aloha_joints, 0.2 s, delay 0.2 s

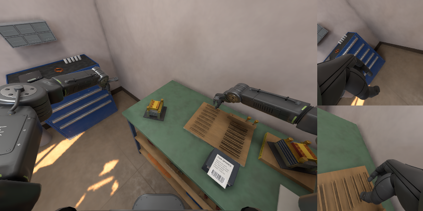R joints 85 61 -100 87 63 -47 46, 609 -359 981, -2 0 -100, 99 -11 -2, 16, tips 13 19 105, 13 59 105, 6 37 62, -8 33 55, -18 33 50. L joints 94 35 -114 56 71 -52 64, 711 341 1007, 0 0 -100, -88 -48 0, 15, tips 13 -20 104, 13 -59 105, 5 -36 62, -9 -34 55, -18 -33 50. Torso joints 795. Base. Head 0 46. Camera 139 3 1466, 69 0 -72, 0 -100 0
[1.637, 0.614, -1.989, 0.985, 1.231, -0.902, 1.115, 0.19, 0.013, -0.020, 0.104, 0.013, -0.059, 0.105, 0.005, -0.036, 0.062, -0.009, -0.034, 0.055, -0.018, -0.033, 0.050, 1.487, 1.065, -1.749, 1.523, 1.091, -0.817, 0.799, 0.20, 0.013, 0.019, 0.105, 0.013, 0.059, 0.105, 0.006, 0.037, 0.062, -0.008, 0.033, 0.055, -0.018, 0.033, 0.050, 0.795, 0.000, 0.000, 0.000, 0.000, 0.800]

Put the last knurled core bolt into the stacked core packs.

[1.633, 0.607, -1.991, 0.972, 1.227, -0.906, 1.118, 0.19, 0.013, -0.020, 0.104, 0.012, -0.059, 0.105, 0.005, -0.036, 0.062, -0.009, -0.034, 0.055, -0.017, -0.033, 0.050, 1.459, 1.243, -1.717, 1.516, 1.012, -0.880, 0.964, 0.20, 0.013, 0.020, 0.105, 0.013, 0.058, 0.105, 0.006, 0.037, 0.062, -0.009, 0.034, 0.054, -0.017, 0.033, 0.049, 0.795, 0.000, 0.000, 0.000, 0.002, 0.799]
